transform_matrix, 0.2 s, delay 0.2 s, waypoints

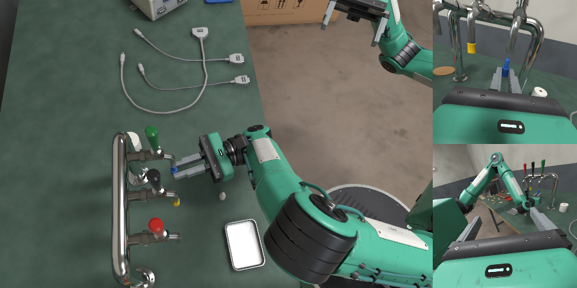R 533 -14 306, -34 94 -9, 94 33 -4, 110. L 615 474 155, 43 90 1, 90 -43 1, 14. Camera 400 635 875, 25 -35 -91, -73 -69 6
right matrix: 0.004 0.942 -0.336 0.533 0.101 0.334 0.937 -0.014 0.995 -0.038 -0.093 0.306; gripper: 0.110
left matrix: -0.014 0.904 0.428 0.615 -0.004 -0.428 0.904 0.474 1.000 0.011 0.009 0.155; gripper: 0.014

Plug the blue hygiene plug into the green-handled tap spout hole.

right matrix: 0.003 0.942 -0.336 0.533 0.100 0.334 0.937 -0.014 0.995 -0.036 -0.093 0.307
left matrix: -0.020 0.904 0.428 0.614 -0.001 -0.428 0.904 0.474 1.000 0.018 0.010 0.171; gripper: 0.000
